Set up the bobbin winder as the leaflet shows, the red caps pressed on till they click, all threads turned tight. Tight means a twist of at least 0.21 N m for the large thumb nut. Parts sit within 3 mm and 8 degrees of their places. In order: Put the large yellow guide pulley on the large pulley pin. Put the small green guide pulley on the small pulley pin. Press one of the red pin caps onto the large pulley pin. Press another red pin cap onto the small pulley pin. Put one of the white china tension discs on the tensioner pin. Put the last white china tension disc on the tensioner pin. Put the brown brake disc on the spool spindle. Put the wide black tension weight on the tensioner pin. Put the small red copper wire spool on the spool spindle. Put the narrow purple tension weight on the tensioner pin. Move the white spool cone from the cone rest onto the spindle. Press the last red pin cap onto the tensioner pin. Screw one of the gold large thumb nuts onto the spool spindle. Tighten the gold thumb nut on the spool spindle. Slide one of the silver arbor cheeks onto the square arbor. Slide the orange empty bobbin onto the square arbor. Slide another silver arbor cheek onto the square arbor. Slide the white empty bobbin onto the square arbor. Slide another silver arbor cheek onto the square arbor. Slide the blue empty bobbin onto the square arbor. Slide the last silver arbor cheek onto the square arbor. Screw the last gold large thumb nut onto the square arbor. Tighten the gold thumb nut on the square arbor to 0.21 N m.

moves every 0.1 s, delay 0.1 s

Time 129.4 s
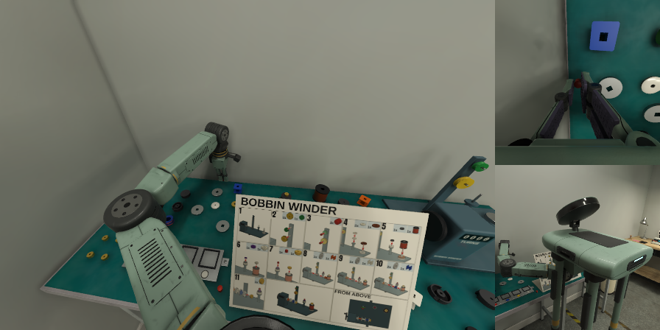C535 R469625399501599515488515402011e435580307

R525458490503494494500
R534466486504491492500
R540472483505489491500
R545475481505488490500
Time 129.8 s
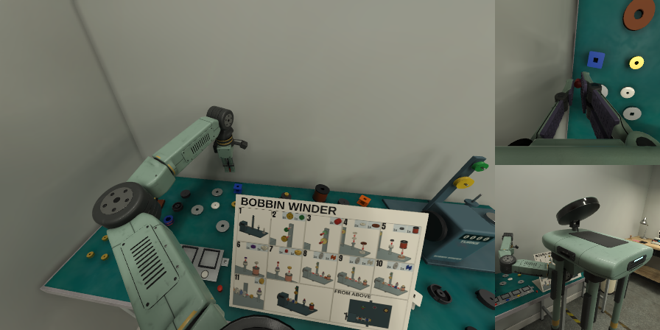C535 R482608394508597522502522402011e434572305

R545477482506489489500
R544477482505489489500
R543477482505489489500
R545476481506488489500e501497500
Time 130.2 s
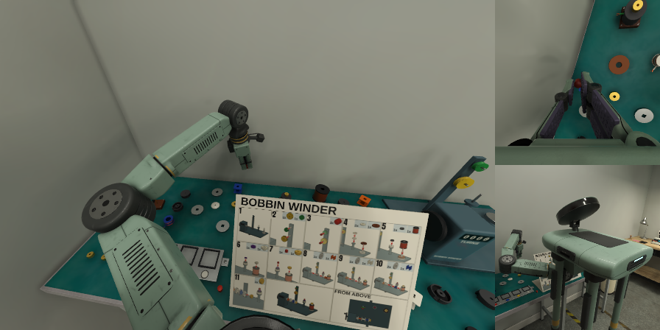C535 R500598386518593531521528406011e433571303

R545476482506488489500e503496502
R545476482505489489500e505494504
R543476482505489490500e506492505
R544477482506489490500
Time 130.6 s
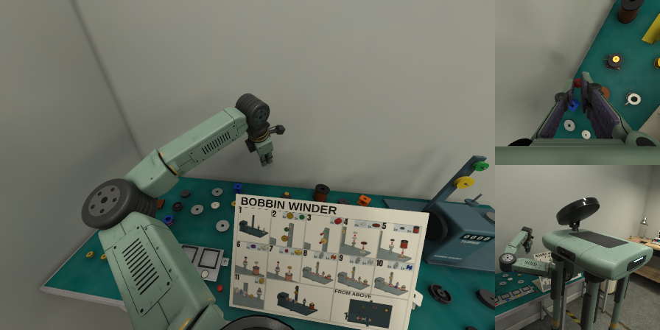C535 R517589379524588541538530413011e434569304

R544476482506489490500
R541478483505489490500
R537480484504490491500
R528485489504493493500
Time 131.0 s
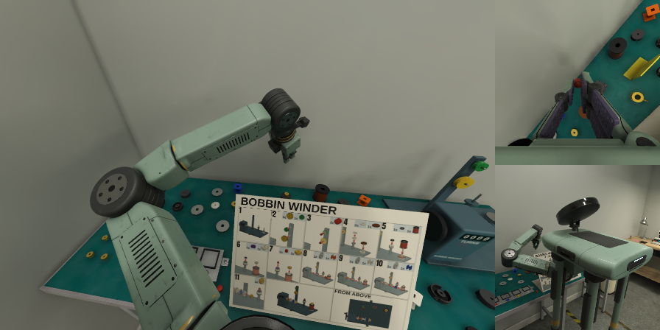C535 R534580372528581552556531423011e438563307

R519490493503496495500
R508495497501498497500
R503498498500499499500
R500500500
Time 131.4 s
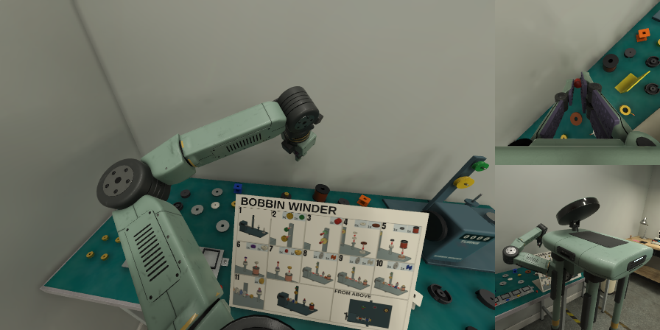C535 R541576369530577556562529427011e442560309

hold
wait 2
B496498500
B487491500
B474483500
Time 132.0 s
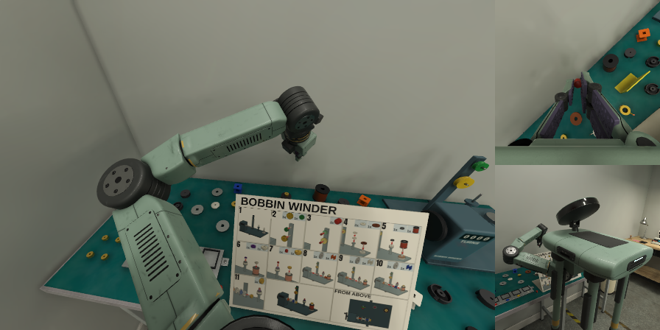C535 R541576369530577556562529427011e442560307

B462475500
B454470500
B451468500
B455470500
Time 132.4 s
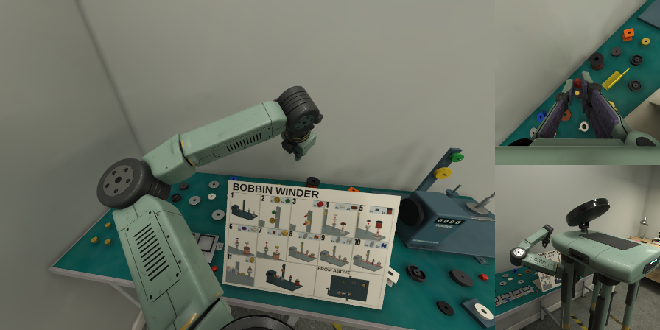C535 R541576369530577556562529427011e442560308

B461474500
B474483500
B487492500
hold
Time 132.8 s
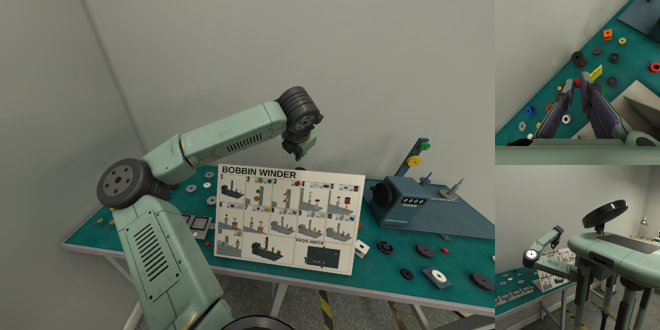C535 R541576369529577557562530428011e441560309

hold
hold
hold
hold
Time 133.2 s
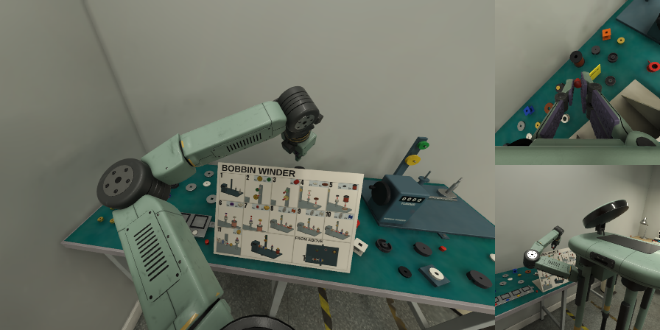C535 R541576369530577556562529427011e442560309

hold
R509499500501498498500
R520497500502496496500
R534495501503493493500
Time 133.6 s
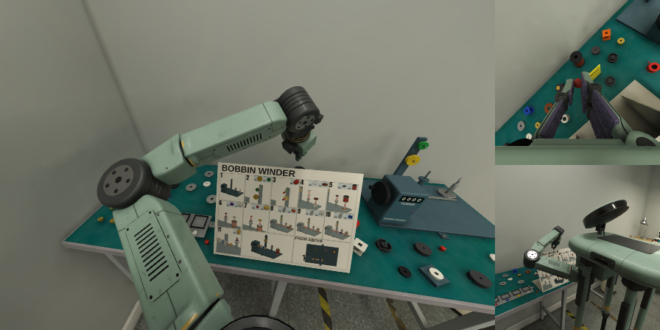C535 R543576369530576557564529429011e444559310

R544493502505491491500
R552491502506489489500
R554491501506489489500
R554491501506488488500
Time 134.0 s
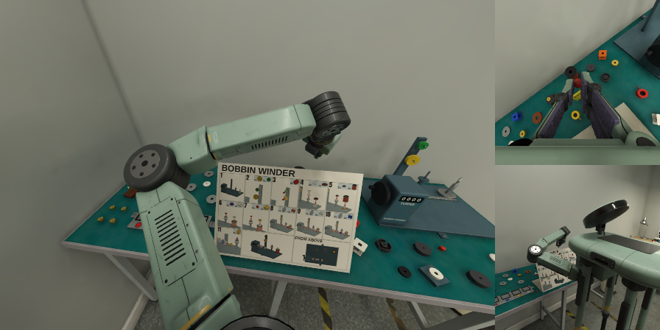C535 R561573370531568566576524440011e458553318

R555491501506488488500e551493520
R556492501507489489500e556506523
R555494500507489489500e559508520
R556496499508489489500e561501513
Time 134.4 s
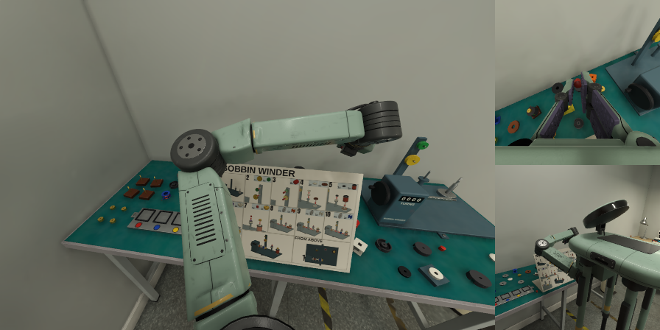C535 R584570370529558576588515455011e481553326

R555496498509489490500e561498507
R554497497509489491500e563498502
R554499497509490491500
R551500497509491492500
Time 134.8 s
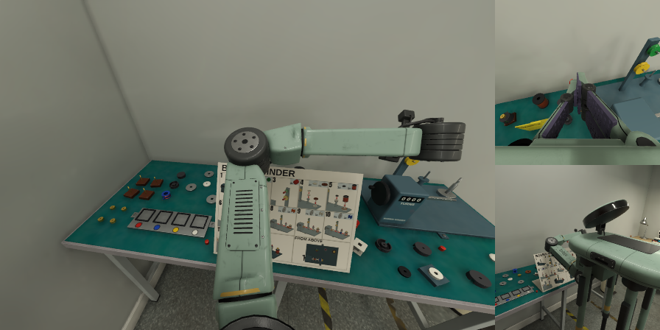C535 R607568369523545586595507471000e507552327

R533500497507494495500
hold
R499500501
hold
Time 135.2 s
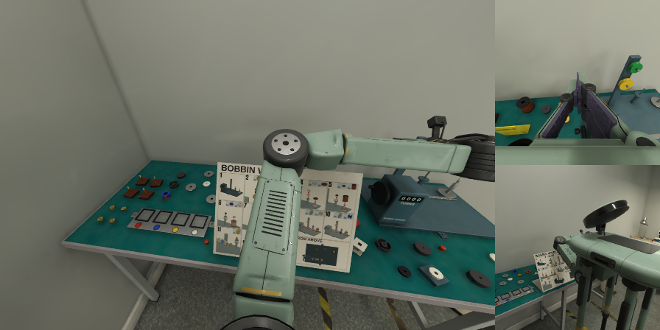C535 R618568368519537591598503479000e517552326

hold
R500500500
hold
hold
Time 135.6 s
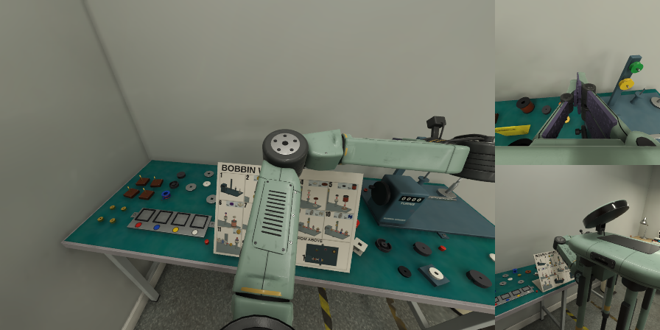C535 R618568369519536591598503478000e517552326

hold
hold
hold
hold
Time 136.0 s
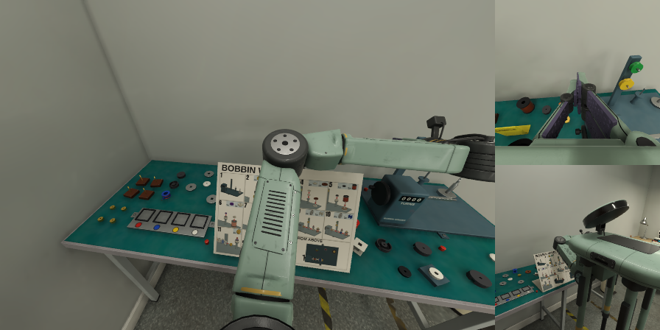C535 R618568369519537591598503478000e517552326

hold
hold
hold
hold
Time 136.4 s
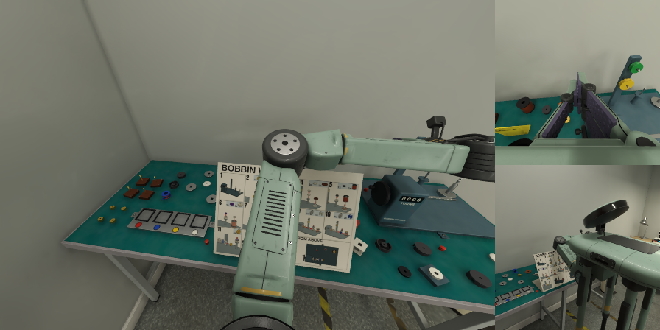C535 R618568369519537591598503478000e517552326

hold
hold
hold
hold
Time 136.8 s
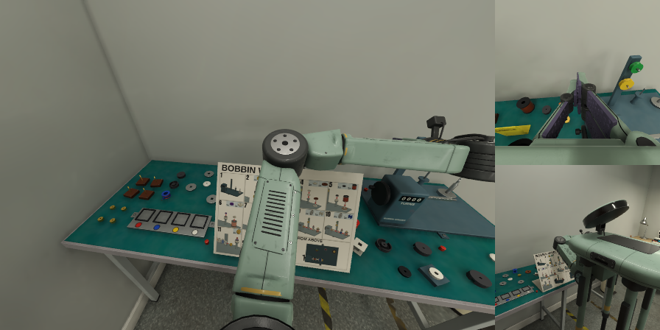C535 R618568369519537591598503478000e517552326

hold
R503503494497499500526
R507507486493499501500
R512512476488499502500
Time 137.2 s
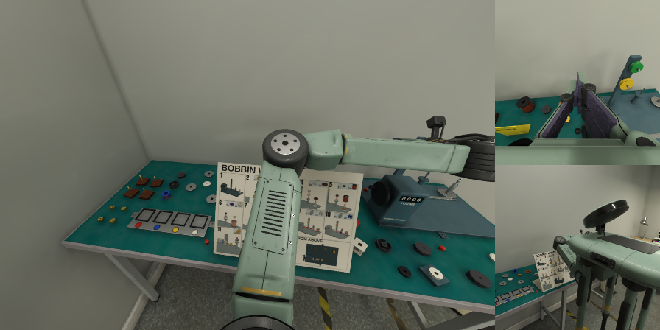C535 R619569368519538591598503479000e518553326

R516516469484499502500
R518518464482498503500
R519519462481498503500
R519519461480498503500
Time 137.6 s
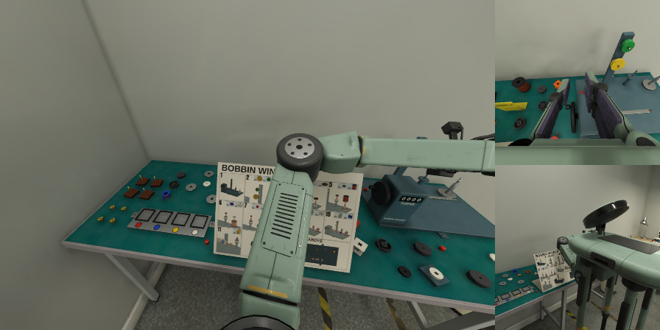C535 R625576354515559580598502480026e530555323

R518520463480498503500
R518518463481499503500
R517517466483499502500e523504489
R513513474487499501500e516496490
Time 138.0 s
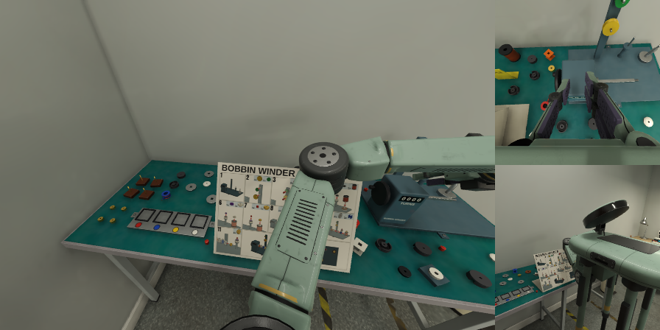C535 R632582341511577563598501482026e539558320

R508508483491499501500e510495493
R504503492
R501502497498500500500
R500501500
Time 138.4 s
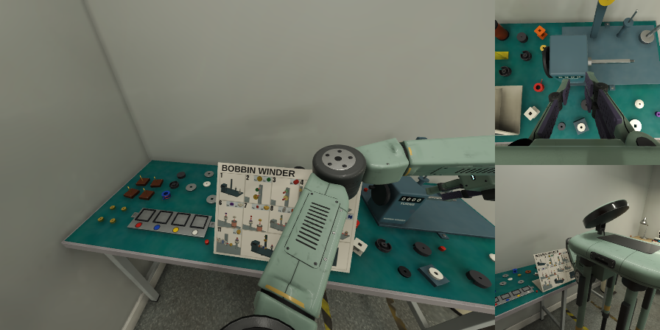C535 R636586333509585552599500483026e544557317

hold
hold
B500494500
B500485500
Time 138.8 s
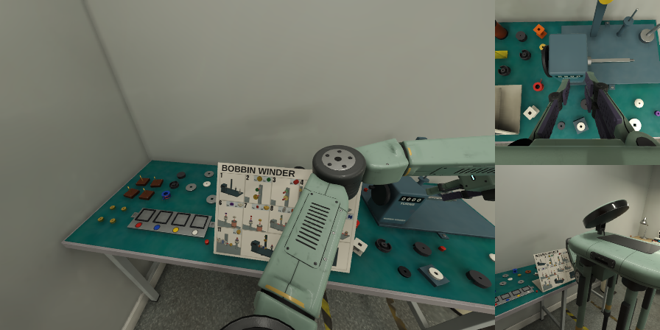C535 R636587332509585552599500483026e544557317

B500477500
B500476500
B500482500
hold
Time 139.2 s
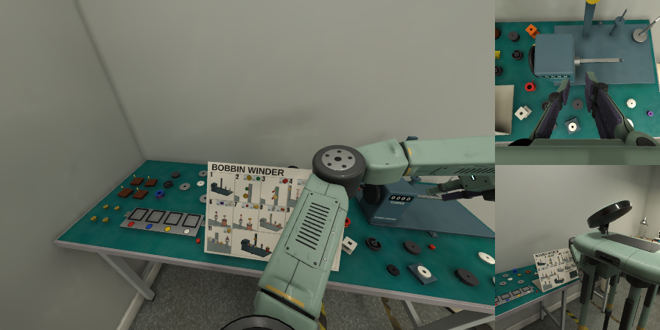C535 R636587332509585552599500483026e544557317

hold
hold
hold
hold
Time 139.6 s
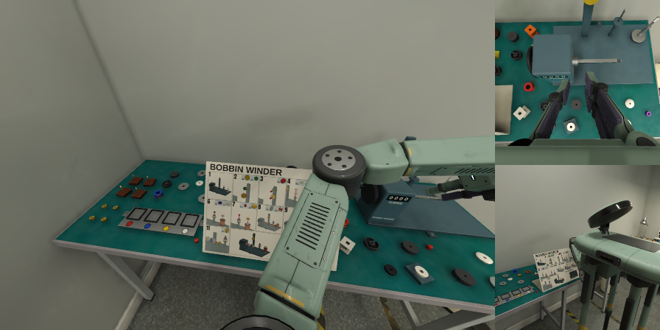C535 R636587333509585552599500483026e544557317

hold
hold
R503506497497500500500
R506514494493500501500
R511524491488499502500
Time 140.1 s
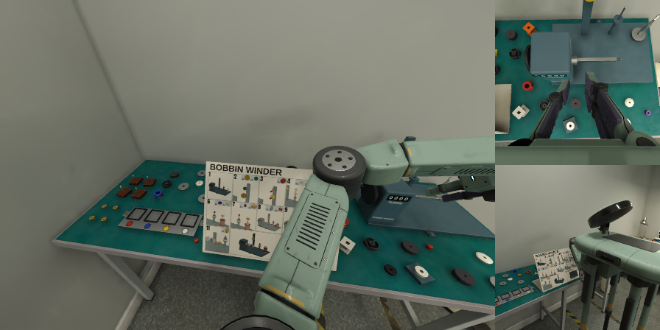C535 R637589331509587548599499483026e546559317

R514530488485499503500e514509493
R516535485483499503500e518510491
R517536485482498503500
R517537486481498502500
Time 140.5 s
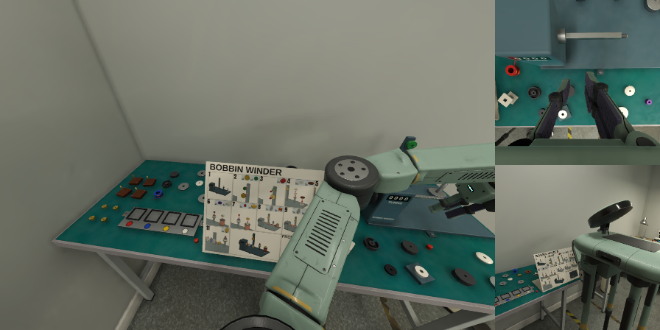C535 R643603326504596526599500485026e553564313

R516538486481498502500
R513540488484499502500
R511542490487499502500
R506534495493500501500
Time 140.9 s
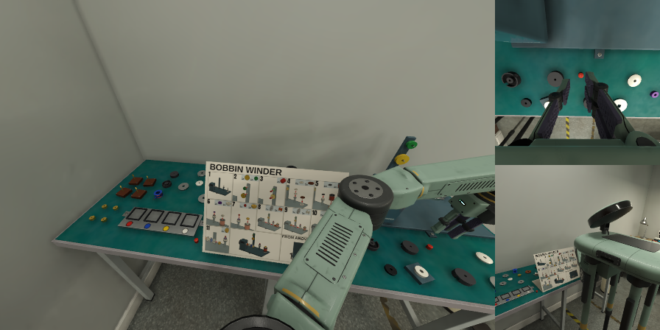C535 R648617321500600505599500487026e559572310

R502524498497500500500
R501510499
R500504500
hold
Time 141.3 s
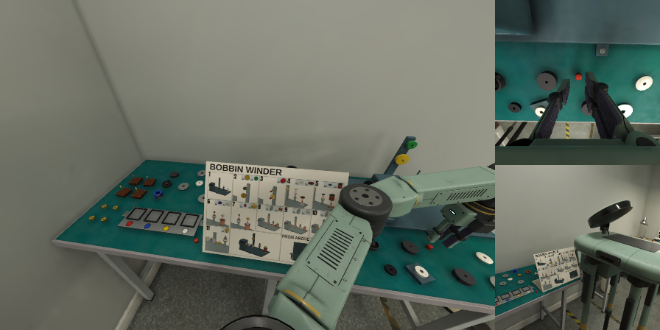C535 R650626320500600500599500488026e561578309

hold
R501505500
R501512500
R501518500
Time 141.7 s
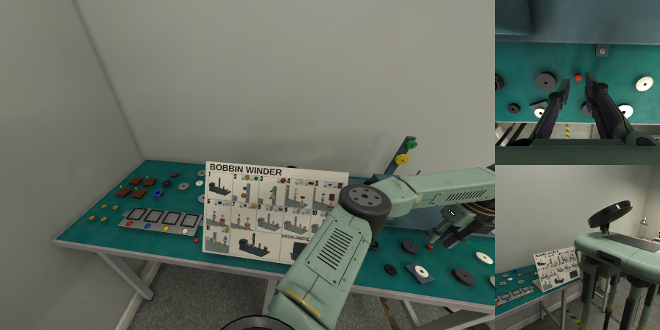C535 R650628320500600500599500488026e561579309

R501518500
R500515500
R500510500
hold
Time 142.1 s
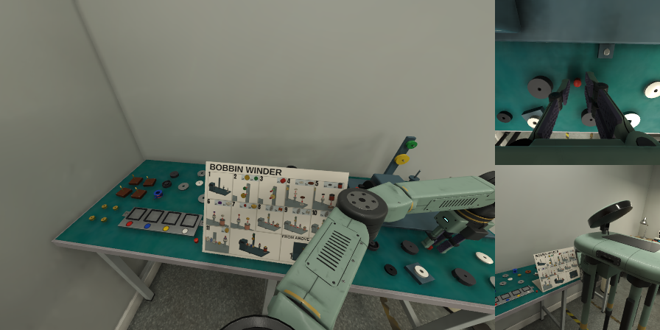C535 R650634320500600500599500488026e561582309

R500501500
R500500500500500499474
hold
hold
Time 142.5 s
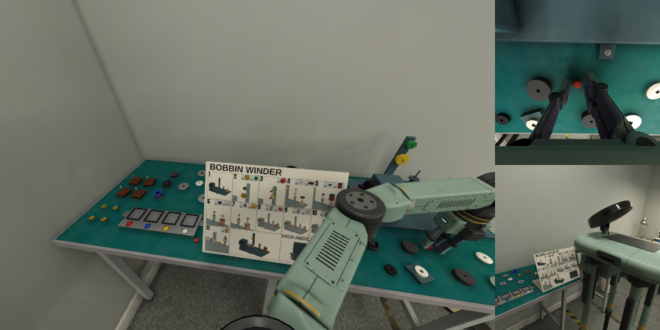C535 R650634320500600500599500488024e560582310

hold
hold
hold
hold
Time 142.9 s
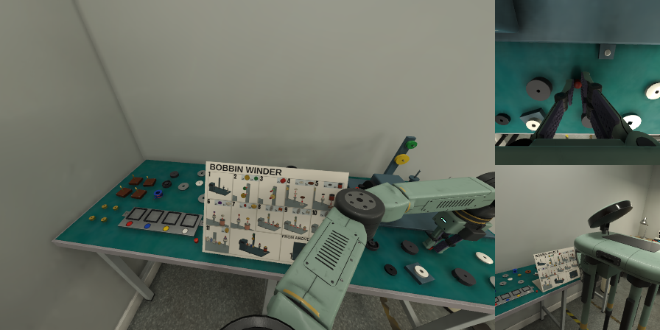C535 R650634320501600500599499488012e560582310

hold
hold
hold
R500491500
R500480500
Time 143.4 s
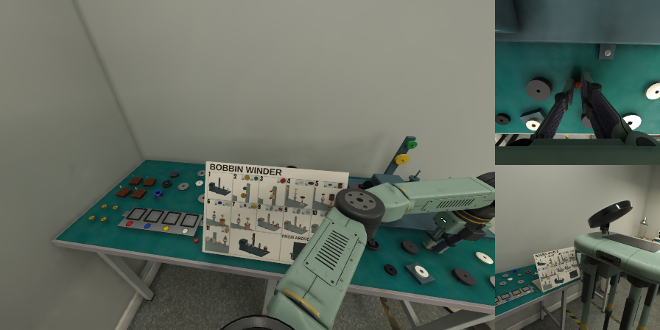C535 R650634320500600500599500488011e560582310

R500465501501499500500
R500457503503499500500
R501458508509499499500
R502464512515498497500
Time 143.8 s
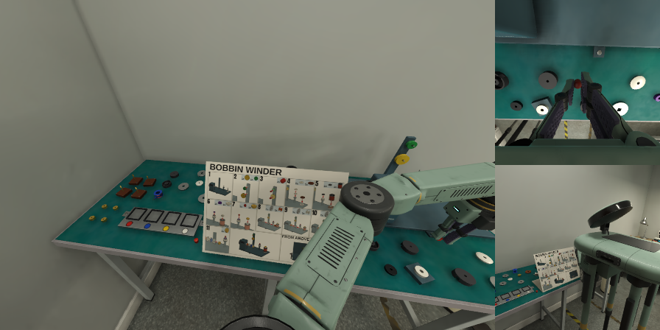C535 R650618322501600506599499489011e561573308

R503475515519497496500
R503484516519497496500
R502488517519497497500
R502487517519497496500
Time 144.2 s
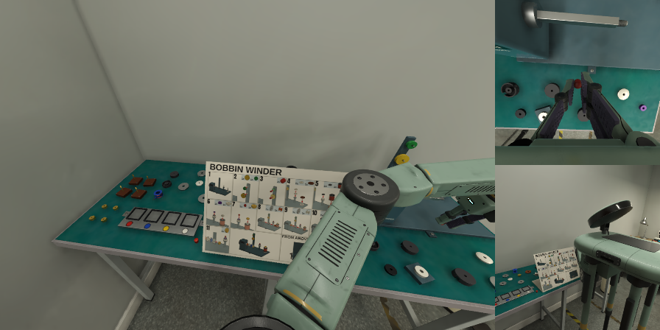C535 R651610327505596529600497492011e559568309

R502487515518497496500
R502487515519497496500
R502488516519497497500e500495499
R502488516519497496500
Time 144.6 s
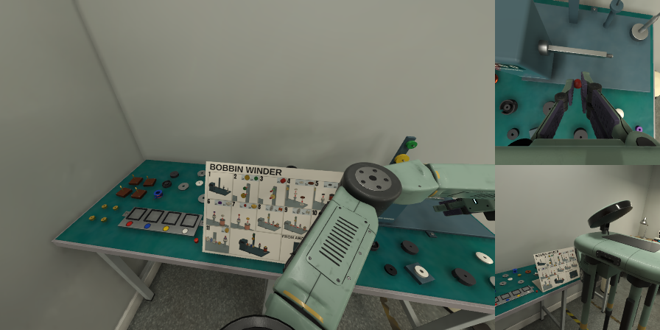C535 R652604335509582556600493495011e557563309

R503488516519497496500
R503488516519497496500
R503489516519497496500
R503490517519498496500
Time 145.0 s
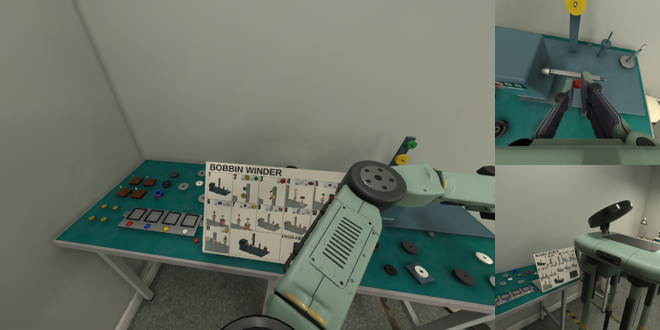C535 R653599342510563577599488497011e558561308

R503491517519498495500
R503492518519498495500
R502493520519499495500
R500494524519499495500
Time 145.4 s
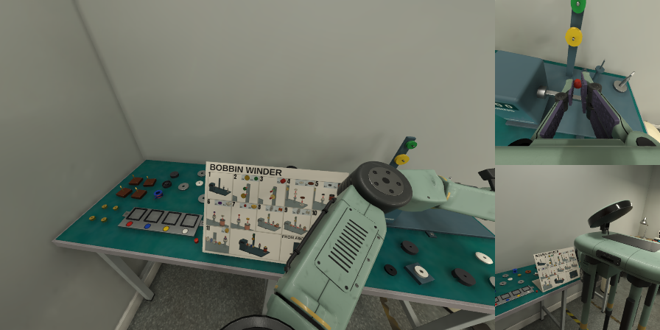C535 R654596349511540591598482496011e559562307

R498496529519499495500
R498498532518500495500
R497498534518501495500
R496499533517501495500e497505503
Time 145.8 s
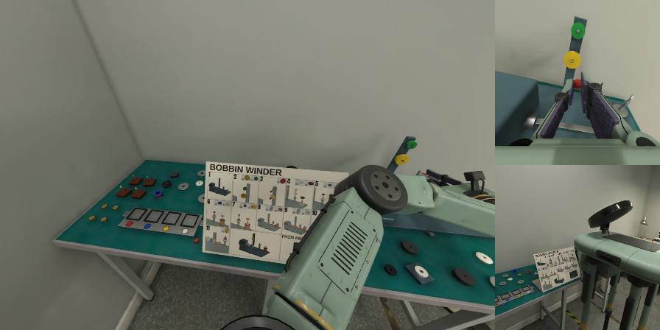C535 R654595360513517598597477492011e558564308

R497500526513501496500e499501500
R498499516508501497500e501499499
R499499507e499499500
R499499503e500499500
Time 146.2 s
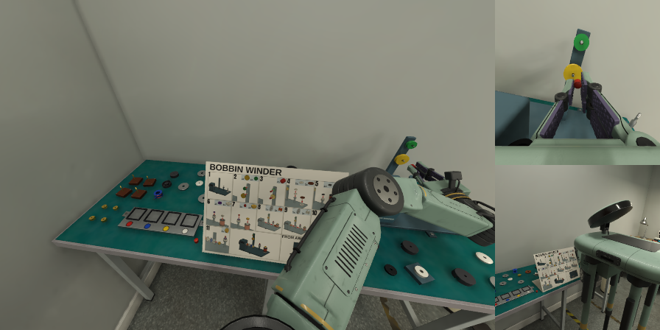C535 R653594370514500599596474486011e558565309

R500500501500500500500
R500500500
R499500500
R496500505501500500500
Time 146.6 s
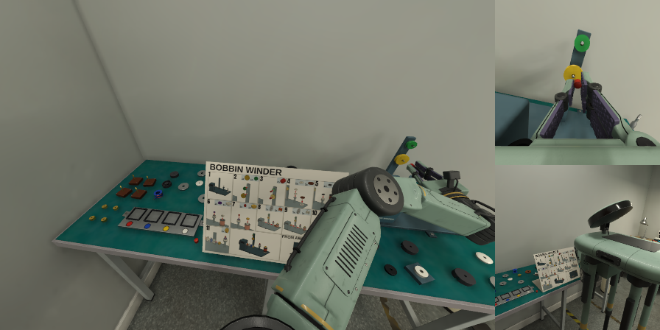C535 R653594370514500599596474486011e558565309

R493501511502500500500
R495501512
R499501510
R501499508
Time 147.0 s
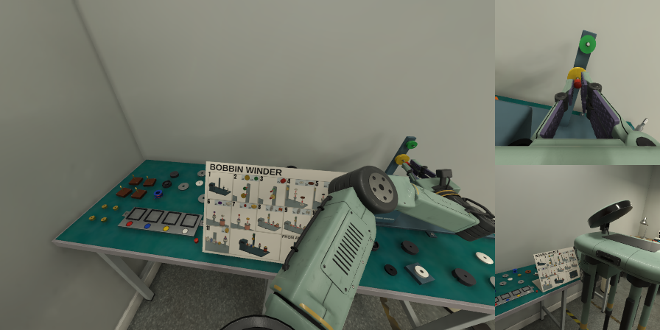C535 R651594374514498599596474486011e557565310

R501500508
R501500507
R501500507
hold
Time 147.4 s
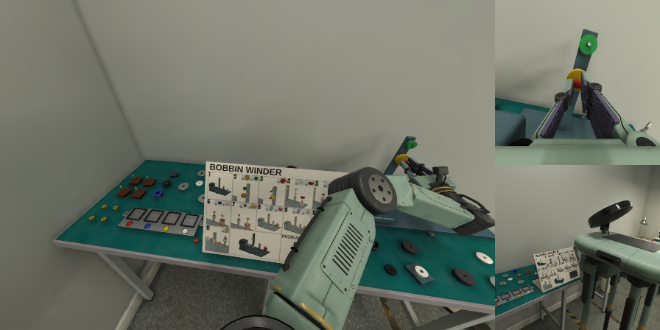C535 R651594377515498599596474486011e557566311

hold
hold
R499500505
R499500509
R498500510
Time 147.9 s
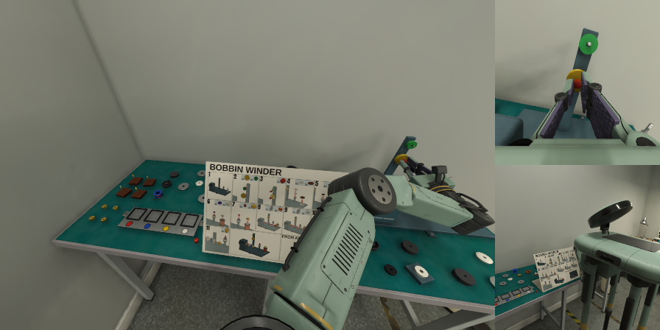C535 R651595378515499599595474485011e557567311

R497499512
R497499514
R497499516
R497499516
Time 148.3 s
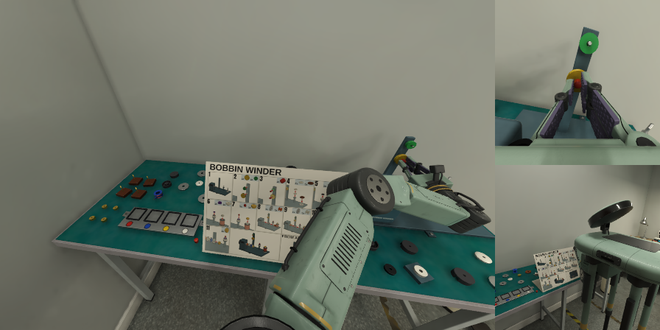C535 R651595379515499599595474485011e557567311

R496499517
R496499518
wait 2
R497499513
R499499509
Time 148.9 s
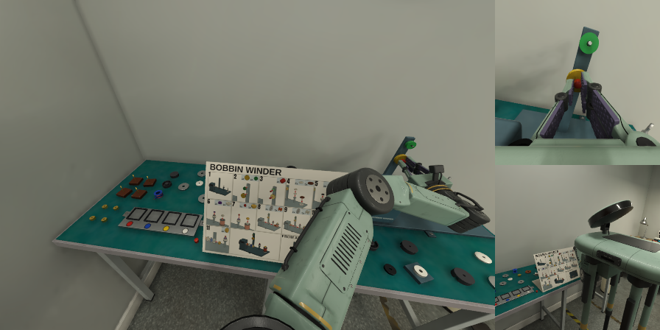C535 R651595379516499599595474485011e556567312

R499499506
R499499503
R499498501
R500498500
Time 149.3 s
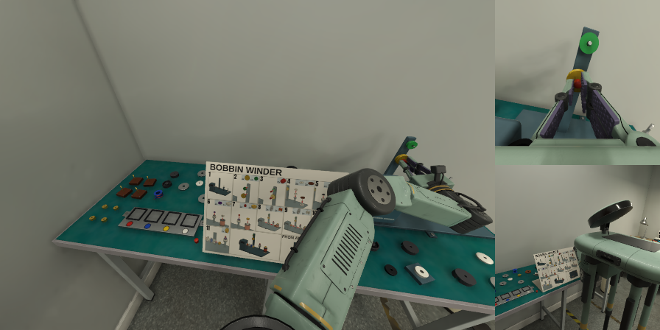C535 R652595378515499599595474485011e557567311

R500498499
hold
R500498498
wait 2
R500499499500500500500
hold
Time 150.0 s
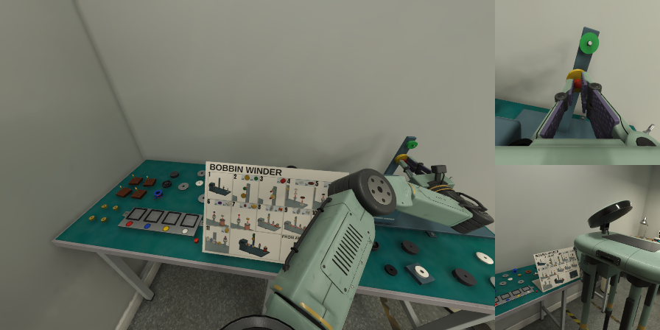C535 R651595378514499599596474486011e557567310

hold
hold
R500500500500500500500
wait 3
R500500500500500500513
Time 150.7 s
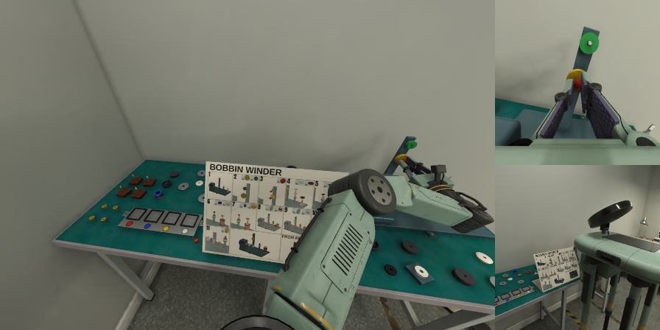C535 R651595378514499599596474486011e557567311

hold
hold
R500500500
hold
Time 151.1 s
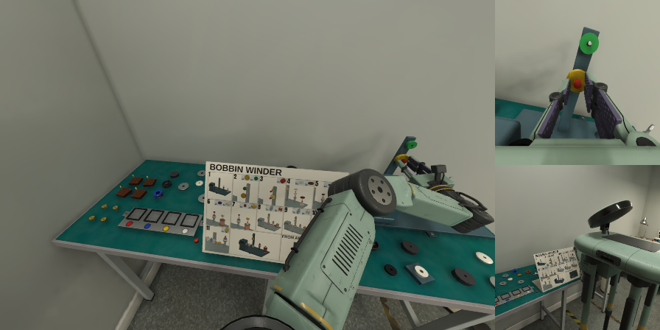C535 R652595378514499599596474486024e557567311

hold
R500500498
R499499489501501500500
R497496478501500500500
R494487469498497501500
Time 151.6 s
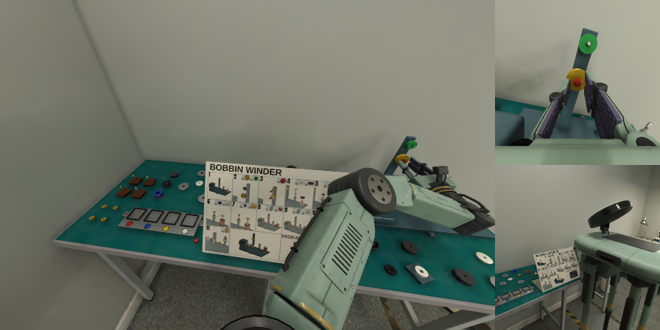C535 R651594374515498599595474485024e556566311

R491478466495494503500
R487466470492492505500
R480460474490492508500
R468464480490497509500
